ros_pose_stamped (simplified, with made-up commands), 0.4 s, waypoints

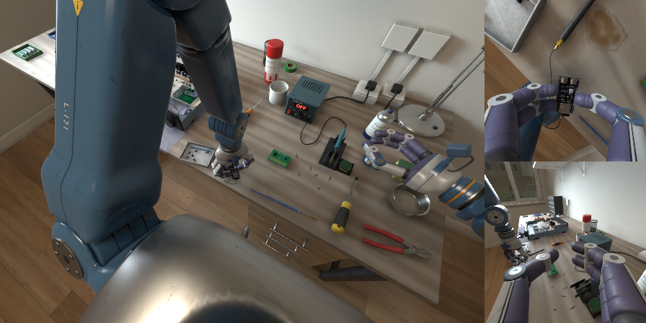R 517 -79 240, 41 90 -17, 91 -41 0, 19, tips 0 -18 145, 12 17 147, -12 18 147. L 385 225 30, 0 0 -100, 77 -64 1, 22, tips 0 21 129, 12 -17 130, -12 -18 130. Camera 135 36 606, 44 27 -86, 52 -86 -1
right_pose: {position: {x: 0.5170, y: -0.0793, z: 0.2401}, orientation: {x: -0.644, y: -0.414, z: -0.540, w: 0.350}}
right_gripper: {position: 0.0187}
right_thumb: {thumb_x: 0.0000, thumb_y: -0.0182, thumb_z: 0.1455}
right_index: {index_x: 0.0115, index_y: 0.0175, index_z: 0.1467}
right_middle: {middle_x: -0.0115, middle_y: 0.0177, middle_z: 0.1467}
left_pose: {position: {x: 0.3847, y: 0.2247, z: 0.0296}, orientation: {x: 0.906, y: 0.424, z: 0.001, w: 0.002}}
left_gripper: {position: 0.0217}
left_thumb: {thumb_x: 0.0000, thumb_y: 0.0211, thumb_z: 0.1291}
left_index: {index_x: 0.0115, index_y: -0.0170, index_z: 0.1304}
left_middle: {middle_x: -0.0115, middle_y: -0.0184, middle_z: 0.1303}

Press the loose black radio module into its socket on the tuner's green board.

right_pose: {position: {x: 0.5171, y: -0.0792, z: 0.2399}, orientation: {x: -0.644, y: -0.414, z: -0.540, w: 0.350}}
right_gripper: {position: 0.0189}
right_thumb: {thumb_x: 0.0000, thumb_y: -0.0189, thumb_z: 0.1452}
right_index: {index_x: 0.0115, index_y: 0.0182, index_z: 0.1462}
right_middle: {middle_x: -0.0115, middle_y: 0.0184, middle_z: 0.1462}
left_pose: {position: {x: 0.4994, y: 0.3106, z: 0.0984}, orientation: {x: 0.910, y: 0.409, z: 0.072, w: 0.012}}
left_gripper: {position: 0.0068}
left_thumb: {thumb_x: 0.0000, thumb_y: 0.0181, thumb_z: 0.1277}
left_index: {index_x: 0.0115, index_y: -0.0148, index_z: 0.1293}
left_middle: {middle_x: -0.0115, middle_y: -0.0164, middle_z: 0.1296}
